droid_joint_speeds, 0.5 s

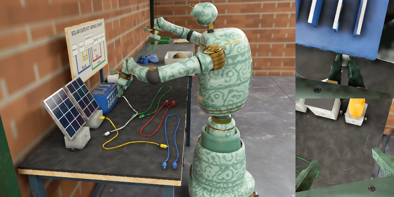R joints 97 71 -63 107 128 -109 43, 512 -359 1080, 35 19 -92, 47 -88 0, 110. L joints 85 17 -78 74 86 -97 86, 643 87 887, 35 0 -94, 0 -100 0, 13. Torso joints 273. Base. Camera 184 1604 1465, 17 -92 -36, -99 -17 -4

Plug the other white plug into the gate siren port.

[0.00, 0.00, 0.00, 0.00, 0.00, 0.00, 0.00, 0.00, 0.00, -0.01, 0.00, -0.02, 0.01, 0.00, -0.01, 0.75, 0.000, -0.001, 0.000, 0.002]
